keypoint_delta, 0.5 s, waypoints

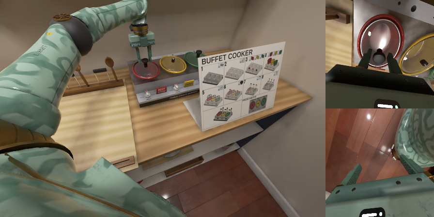R 276 902 -246, -13 97 -22, -87 0 49, 110. L -92 303 580, 4 99 -10, 93 0 37, 44. Base. Head 30 50. Camera 1309, 0 77 64, 100 0 0

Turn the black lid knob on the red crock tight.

R500500500 L506495485490502522490501522 B500500500
